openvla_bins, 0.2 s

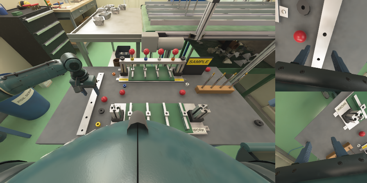R 459 47 277, 0 62 78, -87 -38 30, 58. L -269 11 537, 0 62 78, -100 1 -1, 63. Base. Head 0 52. Camera 478, 0 -62 -78

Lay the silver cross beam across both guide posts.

128 128 128 128 128 128 133 128 137 139 128 128 128 145 128 128 128 128 128
